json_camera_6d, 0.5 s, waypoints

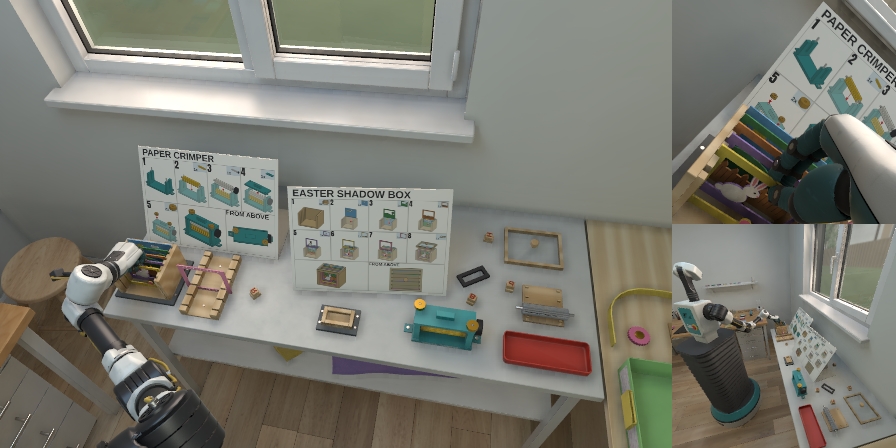R -541 113 1353, 11 39 92, 14 -92 37, 0, tips 15 41 125, 24 54 125, 7 53 126, -10 43 56, -22 42 51. Base. Camera 1202, -7 -63 -78
{"arm": {"position": [-0.541, 0.113, 1.353], "rotation": [-0.985, -0.083, 0.154, 0.135, -0.918, 0.372], "gripper": 0.000, "thumb": [0.015, 0.041, 0.125], "index": [0.024, 0.054, 0.125], "middle": [0.007, 0.053, 0.126], "ring": [-0.010, 0.043, 0.056], "little": [-0.022, 0.042, 0.051]}, "base": [0.000, 0.000, 0.000]}

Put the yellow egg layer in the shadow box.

{"arm": {"position": [-0.543, 0.109, 1.342], "rotation": [-0.985, -0.083, 0.153, 0.135, -0.919, 0.371], "gripper": 0.008, "thumb": [0.015, 0.033, 0.125], "index": [0.024, 0.062, 0.126], "middle": [0.007, 0.060, 0.126], "ring": [-0.010, 0.043, 0.057], "little": [-0.022, 0.042, 0.051]}, "base": [0.000, 0.000, 0.000]}
